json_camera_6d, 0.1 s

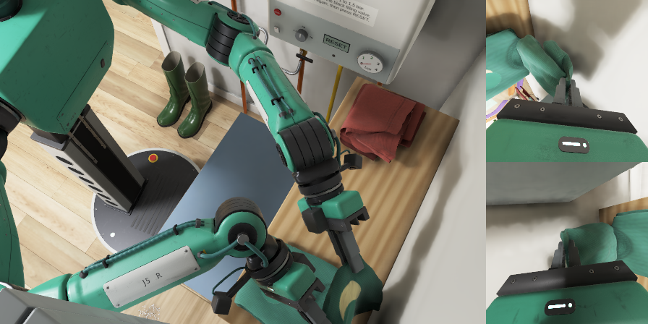R 121 251 640, 60 77 22, -43 8 90, 8. L 177 164 677, 38 92 12, 43 -6 -90, 7. Base. Camera 2142, -6 -40 -91
{"right": {"position": [0.121, 0.251, 0.640], "rotation": [-0.671, 0.636, -0.381, -0.432, 0.081, 0.898], "gripper": 0.008}, "left": {"position": [0.177, 0.164, 0.677], "rotation": [0.819, -0.398, 0.414, 0.427, -0.062, -0.902], "gripper": 0.007}, "base": [0.000, 0.000, 0.000]}

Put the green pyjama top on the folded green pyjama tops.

{"right": {"position": [0.128, 0.257, 0.642], "rotation": [-0.671, 0.637, -0.380, -0.430, 0.084, 0.899], "gripper": 0.007}, "left": {"position": [0.185, 0.170, 0.678], "rotation": [0.818, -0.400, 0.413, 0.425, -0.065, -0.903], "gripper": 0.007}, "base": [0.000, 0.000, 0.000]}
